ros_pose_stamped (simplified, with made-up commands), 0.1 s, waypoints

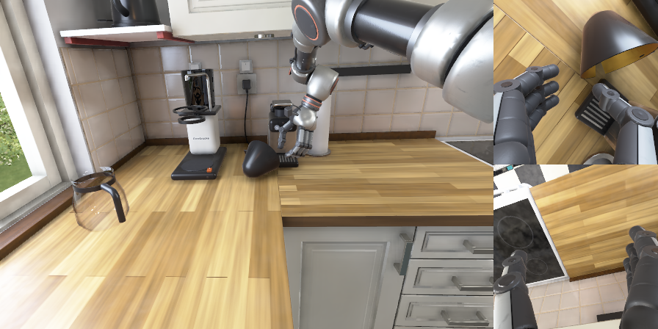R 596 80 1297, 0 0 -100, 0 100 0, 126, tips 0 -75 145, 23 74 147, 0 74 147, -23 74 147. L 603 591 946, -13 43 -89, 66 71 24, 43, tips 0 31 145, 23 -30 146, 0 -30 146, -23 -30 147. Base. Camera -228 487 1238, 89 26 -38, 26 -96 -5
right_pose: {position: {x: 0.5955, y: 0.0800, z: 1.2965}, orientation: {x: 0.000, y: 1.000, z: 0.000, w: 0.000}}
right_gripper: {position: 0.1261}
right_thumb: {thumb_x: 0.0000, thumb_y: -0.0753, thumb_z: 0.1451}
right_index: {index_x: 0.0230, index_y: 0.0737, index_z: 0.1467}
right_middle: {middle_x: 0.0000, middle_y: 0.0737, middle_z: 0.1467}
right_ring: {ring_x: -0.0230, ring_y: 0.0737, ring_z: 0.1467}
left_pose: {position: {x: 0.6034, y: 0.5909, z: 0.9463}, orientation: {x: -0.336, y: -0.914, z: -0.184, w: 0.137}}
left_gripper: {position: 0.0434}
left_thumb: {thumb_x: 0.0000, thumb_y: 0.0313, thumb_z: 0.1451}
left_index: {index_x: 0.0230, index_y: -0.0295, index_z: 0.1464}
left_middle: {middle_x: 0.0000, middle_y: -0.0298, middle_z: 0.1465}
left_ring: {ring_x: -0.0230, ring_y: -0.0296, ring_z: 0.1467}
base: {forward: 0.0000, left: 0.0000, turn_left: 0.000}

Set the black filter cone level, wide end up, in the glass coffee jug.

right_pose: {position: {x: 0.5958, y: 0.0803, z: 1.2964}, orientation: {x: 0.000, y: 1.000, z: 0.000, w: 0.000}}
right_index: {index_x: 0.0230, index_y: 0.0736, index_z: 0.1468}
right_middle: {middle_x: 0.0000, middle_y: 0.0736, middle_z: 0.1468}
right_ring: {ring_x: -0.0230, ring_y: 0.0736, ring_z: 0.1468}
left_pose: {position: {x: 0.5999, y: 0.6078, z: 0.9325}, orientation: {x: -0.336, y: -0.914, z: -0.184, w: 0.137}}
left_gripper: {position: 0.0222}
left_thumb: {thumb_x: 0.0000, thumb_y: 0.0191, thumb_z: 0.1451}
left_index: {index_x: 0.0230, index_y: -0.0174, index_z: 0.1464}
left_middle: {middle_x: 0.0000, middle_y: -0.0175, middle_z: 0.1465}
left_ring: {ring_x: -0.0230, ring_y: -0.0173, ring_z: 0.1467}
base: {forward: 0.0000, left: -0.0004, turn_left: -0.001}
